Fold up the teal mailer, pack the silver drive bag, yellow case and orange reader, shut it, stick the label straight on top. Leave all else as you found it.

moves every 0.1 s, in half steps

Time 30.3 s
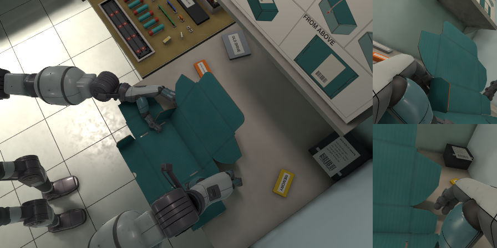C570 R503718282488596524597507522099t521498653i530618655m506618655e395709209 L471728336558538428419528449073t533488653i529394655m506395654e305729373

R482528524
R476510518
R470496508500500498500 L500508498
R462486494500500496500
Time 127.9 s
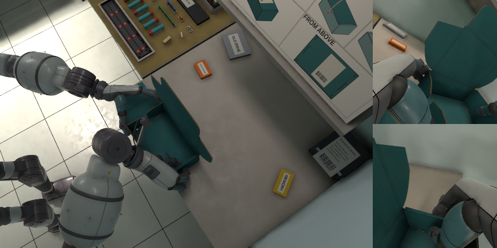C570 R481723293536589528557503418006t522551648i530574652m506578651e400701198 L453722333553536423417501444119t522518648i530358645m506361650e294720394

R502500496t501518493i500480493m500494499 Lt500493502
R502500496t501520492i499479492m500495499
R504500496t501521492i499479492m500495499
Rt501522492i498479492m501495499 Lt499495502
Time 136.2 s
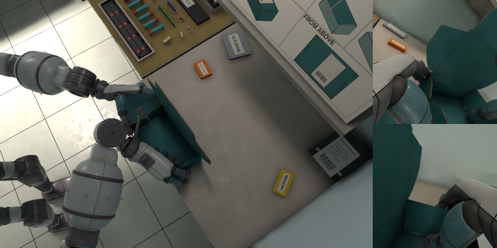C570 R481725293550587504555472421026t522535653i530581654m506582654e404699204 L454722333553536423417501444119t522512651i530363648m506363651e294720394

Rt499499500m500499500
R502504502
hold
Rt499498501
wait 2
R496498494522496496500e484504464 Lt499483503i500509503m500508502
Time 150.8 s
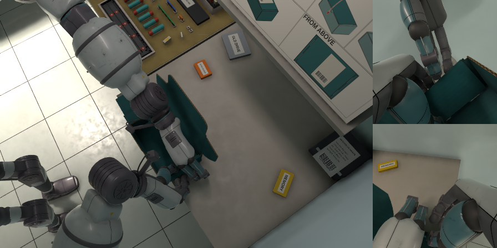C570 R480711285522579557551541424016t522541653i530578654m506578654e397696183 L492723293540589476456541580049t521477653i530407654m506407654e389629394

Rt500503499i500498500m500499500 L502510498502500502500
Rt500499500 L504512496508498506500
Ri500499500 L504512494514498510500t503508501
R502502498 L504514492516498512500
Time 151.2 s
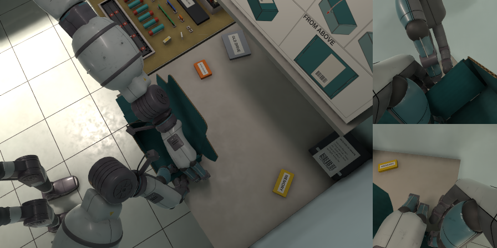C570 R480711285522579557551540424016t522541653i530577654m506577654e397697184 L493724293535592483453533582050t522477653i530407654m506407654e393622389

L506514492516496512500
Rt500499500 L506514494516496512500
L506514498512496510500t503506501
L504510500506498504500
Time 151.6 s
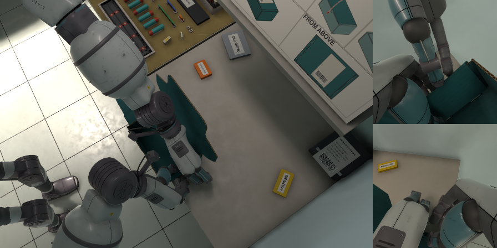C570 R480711284522579557551540424017t521540653i530577654m506577654e397696183 L493725292529596494449521584052t522479654i530407654m506407654e399607374

hold
L500510504500500500500t502504500
L500510502t502503500
Lt501503500
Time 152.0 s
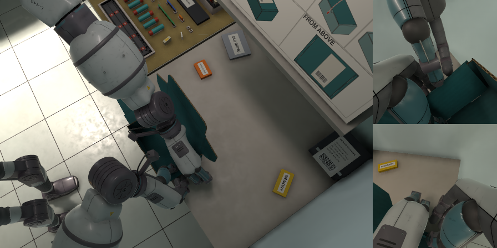C570 R480711285522579557551540424017t521539653i530577654m506577654e397696183 L493725292528596495449520584053t522480654i530407654m506407654e400605372

Lt501502500
Lt501501500
hold
Lt502500500
Lt502500500
Lt501500500i500502500m500503500
R498502498 L500508502t500496500m500501500
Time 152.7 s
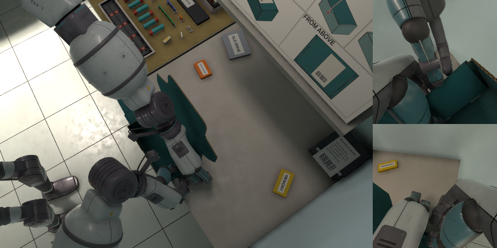C570 R480711285522579557551540424017t521539653i530577654m506577654e397696183 L493725292528596495449519584052t521480653i530407654m506407654e400605372

R496500498 L498508504t500493500i500504500m500501500
R496500496 L498508506496500498500t501489498i500505499m500501499
L498508506496502498500t501493499i500503499
L498506508t501493499i500503499m500502500
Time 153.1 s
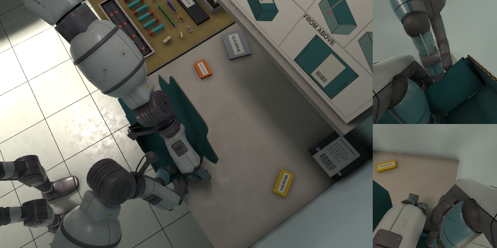C570 R480711284522579557551540424017t521539653i530577654m506577654e396697183 L493726293529596494450521584039t521470652i530413654m506409653e399607375

R500500500 L498504504t501500500i501500500m500500501
L496504504498500498500t500498500i500501500m500501500
L494504506t500502501i500499501m500499500
L496504508496500500500t501500500i500501500m500501499
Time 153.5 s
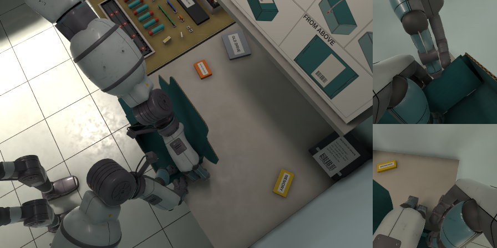C570 R480711284522579557551541424017t521539653i530577654m506577654e396696183 L492726294530595493450522584035t521467651i530413654m506410654e398609378

L498504508t501503501i500499500m500499500
L498504506498502500500t501501500i500502499m500501500
L496504506t500504501i500499500m500499500
L496504506t500502500i500501500m500501500
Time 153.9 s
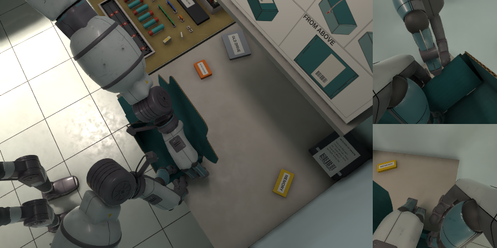C570 R480711284522579557551541424017t521539653i530577654m506577654e396696183 L491726295530595491451523584034t522466651i530414653m506410654e397609380

L496502508500500498500t500505501i500498500m500499500
L496500508t500507501i500497500
L496498508t500502501i500502500m500503500
hold
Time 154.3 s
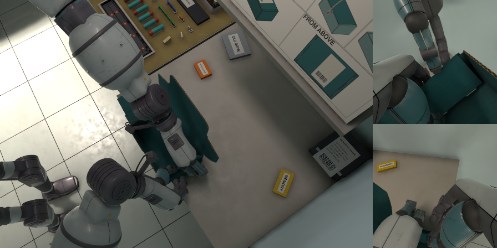C570 R480711284522579557551540424017t521539653i530577654m506577654e396696183 L491726297531595491451524584039t521470652i530412654m506410654e396610383

L498500502
Lt501498500i500502500m500502500
hold
Li500501500
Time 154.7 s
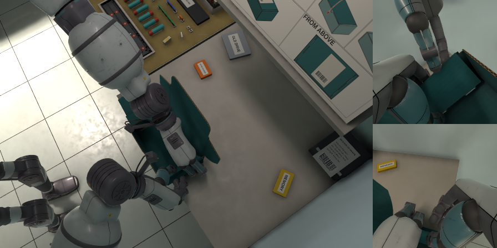C570 R480711284522579557551541424017t521539653i530577654m506577654e396696183 L490725297531595491451524584034t521469652i530415654m506413654e396610383

Lt500498500i500502500m500501500
Lt500497500m500502500
Lt500496500i500503500
Lt501495499i500504499m500503500
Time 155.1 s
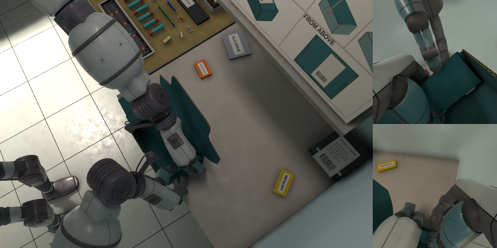C570 R480711284522579557551540424017t521539653i530577654m506577654e396696183 L490725297531595491451524584030t521467652i530417654m506415654e396610383

L500502500t501494499i500505499m500503500
Lt501493499i500506499m500503500
Lt500493499m500503500
Lt500493498i500506499
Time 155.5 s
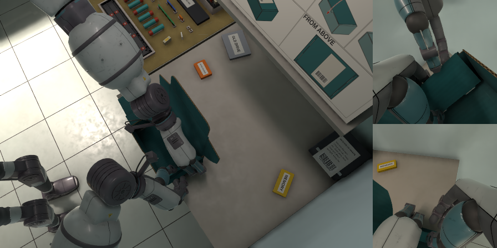C570 R480711284522579557551540424017t521539653i530577654m506577654e396696183 L490726297531595491451524584025t522464652i530419654m506418654e396610383

Lt500493498i500507499m500503499
L500500500t501490498i500508499m500504499
R502500498 L502496498t501490498i500508498m500504499
R502500496 L502492496t501488497i500509498m500505499
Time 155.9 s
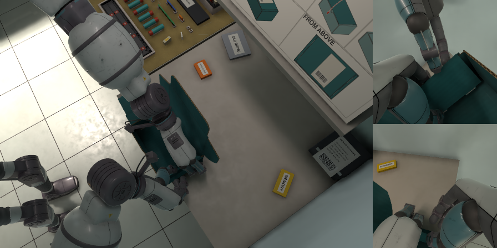C570 R480711284522579557551540424017t521539653i530577654m506577654e396696183 L490725297530595491451524584022t522462652i530421654m506420654e396610383

R502500494500502500500 L504492494502500502500t501487497i499510498m500505499
R502500494 L504496494t501486497i499510498
R502500494500502500500 L504498494504500502500t501484496i499510497m500505499
R502500496 L502502494t502482495i500512496m500506498
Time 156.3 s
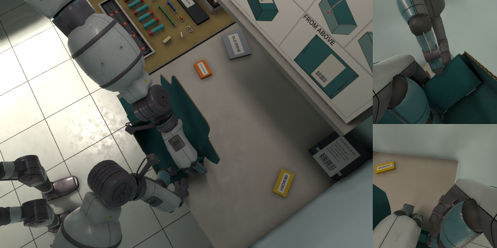C570 R480711283522579557550541424017t521539653i530577654m506577654e396696182 L491724295529595493451521584019t521462652i529423654m506421654e397606378

L504498494504500502500t502481494i500513496m500507498
L504500498504498504500
L504498496504498502500t502479494i500513496
L500500496504500502500
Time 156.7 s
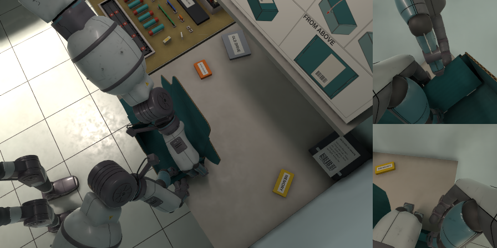C570 R480711282522579557550540424017t521539653i530577654m506577654e396696182 L492725295527596496450518585017t521461653i530424654m506423654e399602373

Lt502477493i500514496m500507498
R500500500 Lt502476492i499515495m501508497
L500502500t502475491i499516495m501509497
hold
Lt503473490i500517494
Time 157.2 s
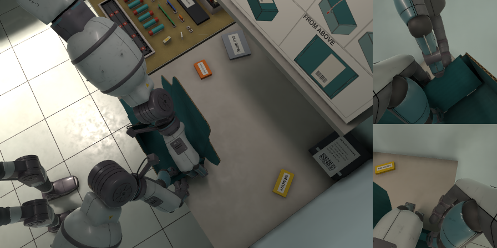C570 R480711283522579557550540424017t521539653i530577654m506577654e396696182 L492725295527596496450517585016t521461653i529425654m506423654e400600371

hold
Lt503471490i500518494m500509497
hold
Lt503470488i499519493m500509496
Lt503469488m500510496
Lt504468487i499520492
hold
Lt504467486i500521492m501510496
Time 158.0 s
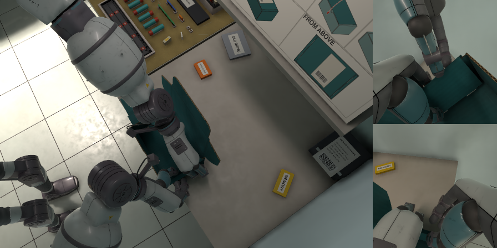C570 R480711282522579557550540424017t521539653i530577654m506577654e396696182 L492725295527596496450517585015t521460653i530425654m506424654e400600371

hold
Lt504466485i499522491m501511495
hold
hold
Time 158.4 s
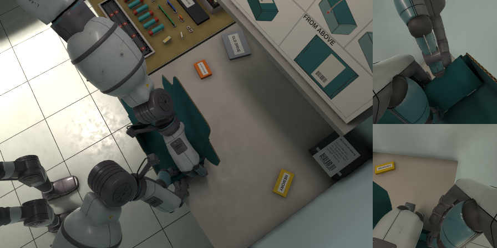C570 R480711283522579557550540424017t521539653i530577654m506577654e396696182 L492725295527596496450517585015t522460652i530425654m506424654e400601371

L500500502
hold
hold
L498500502
hold
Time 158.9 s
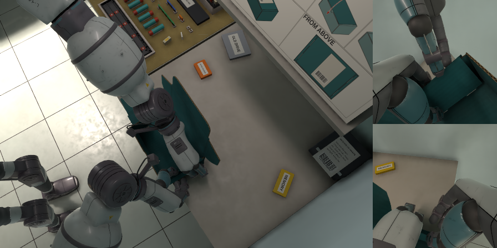C570 R480711282522579557550540424017t521539653i530577654m506577654e396696182 L492725295527596496450517585015t522460652i530425654m506424654e399600371

hold
hold
L500498496506500502500
L502496496512498506500
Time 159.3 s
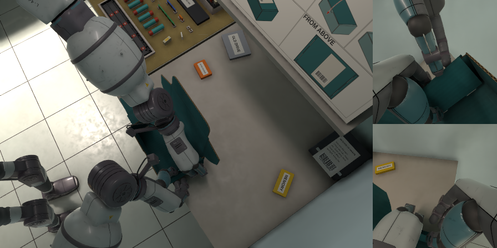C570 R480711283522579557550540424017t521539653i530577654m506577654e396696182 L491725295526596497450517585015t522460652i530425654m506424654e400599369

R500498498 L502496492514500506500e510462438
L502498494512500506500e506482462
L502500500510498504500e504490476
hold
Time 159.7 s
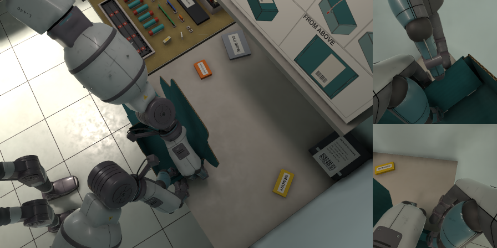C570 R480711282522579557550541424017t521539653i530577654m506577654e396696182 L492724294522597506449506586014t522460652i530426654m506425653e401594360

L500498500
Lt504466486m500509497
hold
hold
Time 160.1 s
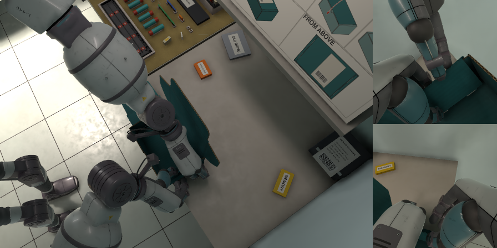C570 R480711283522579557550540424017t521539653i530577654m506577654e396696182 L492724295522597507448506586014t522460653i530426654m506425653e401593359

hold
Lt503475491i500515494m500507497
Lt501493498i500504499m500502499
Lt500501500i500499500m500499500
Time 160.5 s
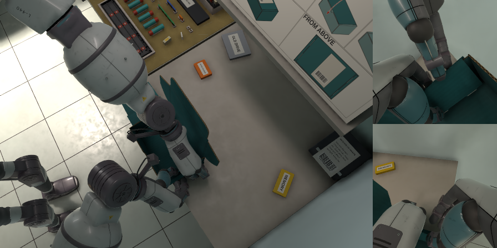C570 R480711283522579557550540424017t521539653i530577654m506577654e396696182 L492724294522597507448506586015t522461653i530425654m506425653e401593359

hold
Li500499500m500499500
Lt500498500
Lt500492498i500503499m500501499
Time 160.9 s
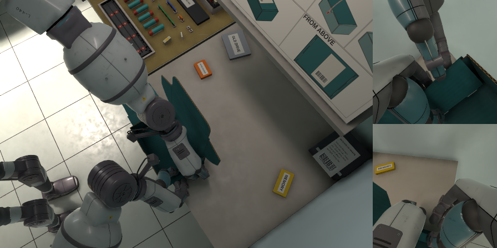C570 R480711282522579557550540424017t521539653i530577654m506577654e396696182 L492724294522597507448506586021t522464653i530423654m506422654e401593359

Lt502478494i500512496m500506498
Lt504466487i499521492m500511496
Lt504466486i499522491m500512495
Li499521492
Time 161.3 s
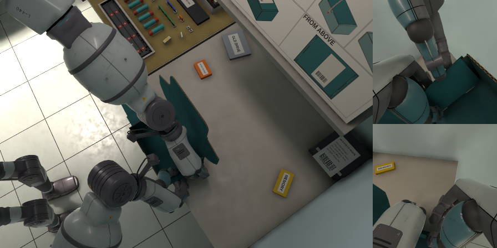C570 R480711282522579557550540424017t521539653i530577654m506577654e396696182 L492724294522597507448506586008t522456652i529427653m506427652e401593359

Lm501508497
hold
hold
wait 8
Lt502470487
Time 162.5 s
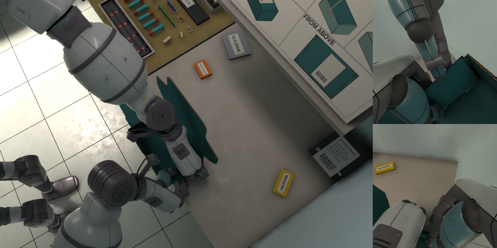C570 R480711282522579557550540424017t521539653i530577654m506577654e396696182 L492724294522597507448506586007t522455652i529428653m506428652e401593359

hold
hold
R496506514494502484500t500496500i500504500m500504500
R492514526486504470500t500495500
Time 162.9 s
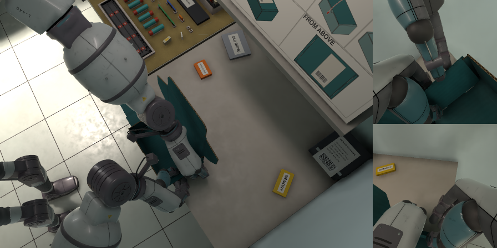C570 R481711283526579555552537423018t521539653i530578654m506577654e396697182 L492724294522597507448506586007t522455652i529428653m506428652e401593359

R490526526480504470500m500504500e496510514
R492534518478502474500e500506512
R494540512476500478500
R494542510478500484500t500502500m500499500
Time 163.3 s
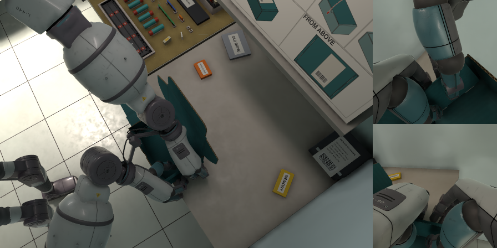C570 R479718287543580542556513418026t521535653i530581654m506581654e395699186 L492724295522597507448506586007t522455652i529428653m506428652e401593359

R498524506488500490500t500505500i500496500m500496500
R500510500498500498500
R500502496502500502500t500504500m500496500
R502500494504500504500t500504500i500496500m500495500
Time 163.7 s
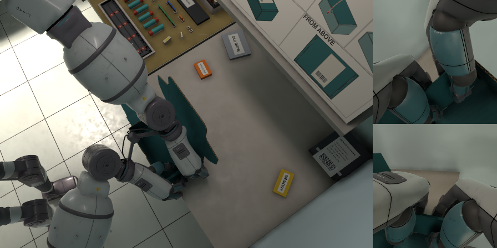C570 R479722287546581538556507417018t522539653i530577654m506578654e395700187 L492724294522597507448506586007t522455652i529428653m506428652e401593359

R504500494504500504500i500496500
R504500494504500502500t500503500m500495500
R502500496504500502500t500504500i500496500m500495500
R502498498504500502500t500499500i500496500m501500500
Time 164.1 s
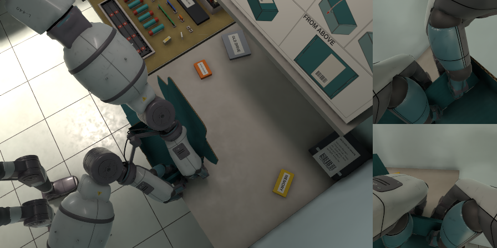C570 R480722286544580540556511418011t522542653i530573654m506573655e394700185 L492724294522597507448506586007t522455652i529428653m506428652e401593359

Rm500501500
R500500498i500495500
Rt501510498i500497499m500496499
R500500500t502524493i500489496m500491497
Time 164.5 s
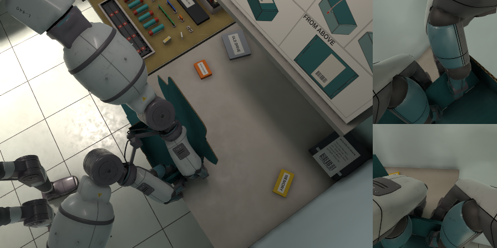C570 R480722286544580541556512418010t521540653i530569655m506573655e394700185 L492724294522597507448506586007t522455652i529428653m506428652e401593359

Rt504536486i499481491m501488495
Rt504536484i499478489m501488494
Rt504535484i499477489m501487494 Lt502470488i500521492m500508498
Rt505534485
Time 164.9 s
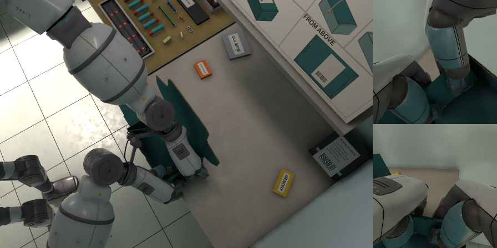C570 R480721286544580541556512418004t521546652i527569654m506571654e394700185 L492724294522597507448506585004t522453651i529429653m506429652e401593359

Lt501478491i501515494m500506498
Lt501492497i501505498m500502499
Lt500500499i501499499m500499499
Lt500500499
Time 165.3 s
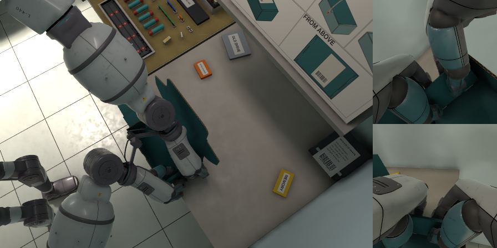C570 R480722286544580541556512418004t521546653i529569654m507571654e394700185 L492724294522597507448506585005t522455652i529429653m506429653e401593359

Lt500500499i500499500m501498500
Li500499500
Lt500502500i500497500m500496500
Lt500507501i500494501m500494501
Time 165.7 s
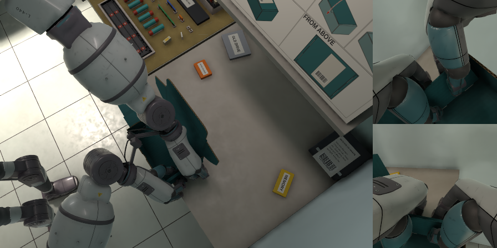C570 R480722286544580541556512418004t521545653i529569654m507571654e394700185 L492724294522597507448506586011t522457651i529425653m506425652e401593359

Lt500509501i500492501m499493501
Lm500496502
Lt500503501i501498501m500498501
Lt500501501m500499501
hold
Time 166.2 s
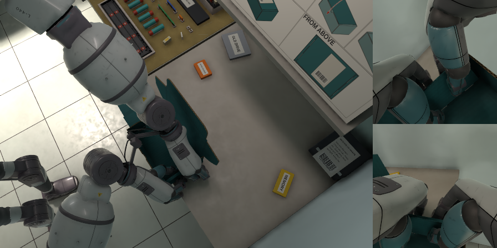C570 R480722286544580541556512418004t521545653i529569654m507571654e394700185 L492724294522597507448506586025t521465653i530419654m506420654e401593359

hold
L500498500498500500500m500499500
L498484502484500496500
L496466504470498492500
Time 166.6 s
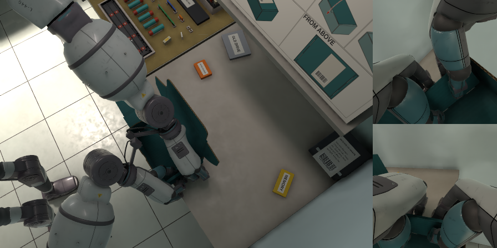C570 R480722285544580541556512418004t521546653i529569654m507571654e394700185 L492722294524597500448513585025t521465653i530419655m506419654e400595365

L496456514468500490500
L496456516470504490500t500498500i500501500m500501500
L492460514476504492500t500499500m499500500
L490466516482502494500t500495499i500503499m500501500
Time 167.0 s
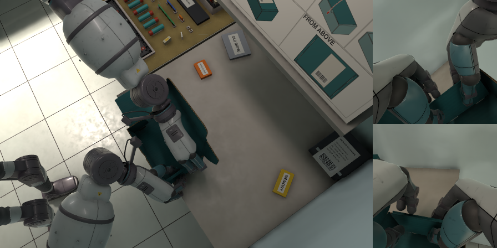C570 R480722286544580541556512418004t521545653i529569654m507571654e394700185 L490712296530594481451532581024t522464653i530420654m506419654e393607388

L486478518488502496500t500498500i500502500m500502500
L486492522t500497500i500502500m500501500
L490498514t500494498i500504499m500502499
Lt500501500i500499500m500500501
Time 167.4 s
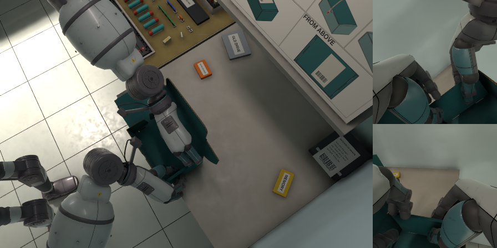C570 R480722286544580541556512418004t521545653i529569654m507571654e394700185 L488710299531592478452536580018t522460653i530422654m506421654e389609397

Li500499500m500501500
hold
Lm500501500
L500502500
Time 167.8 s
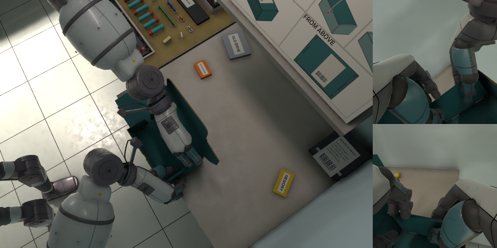C570 R480722286544580541556512418004t521545653i529569654m507571654e394700185 L488710299531592477452536580020t521462653i530421654m506421654e389609396

L502506498
L502510498
R500500500 L500512498
R500500502496500496500 L500514500i500501501
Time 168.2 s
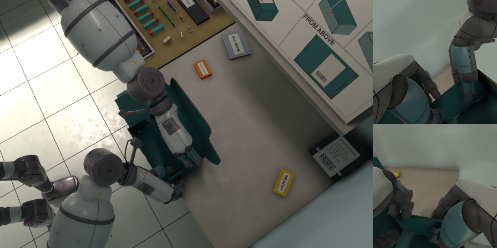C570 R480722286543580541556512418004t521545653i529569654m507571654e394700185 L488711299531592477452536580020t521462653i530421654m506422655e389611396

R498502504490500492500 L500516500
R498502504488500490500 L500518500
R500504502488500492500e508496506 L500524500
R500502500492500494500 Li500501500
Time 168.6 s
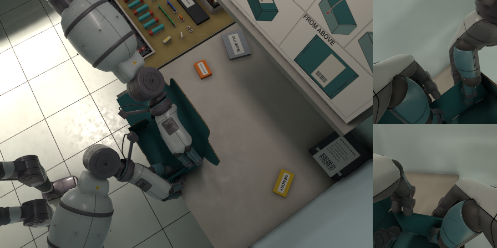C570 R480723286549581533556500417004t522546653i529570654m507570654e395700187 L488712299532592476452537580020t521462653i530421655m506422655e389613397

R502502500
hold
hold
Li501502499
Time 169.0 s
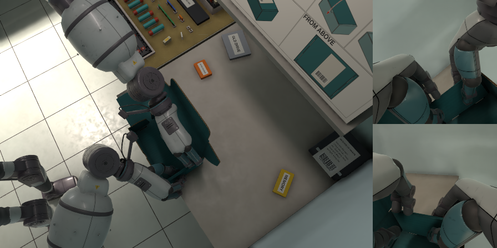C570 R480723286549581533556500417003t522546652i529570654m507570654e395700187 L488712299532592476452537580020t521462653i529421655m506422654e388613397

hold
R504502500 Li501503499
hold
hold
L500506500
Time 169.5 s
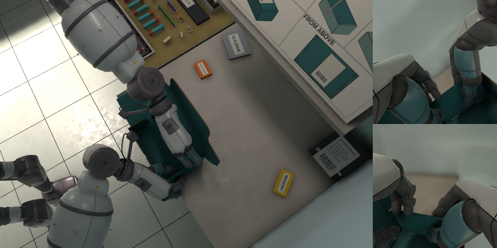C570 R480723286549581533556500417003t522546652i529570654m507570654e395700187 L488712299532592476452537580020t521462653i530421654m506422654e388614397

L500492502i500504500m500499500
L500490502
L498494504
L496504504i500499500
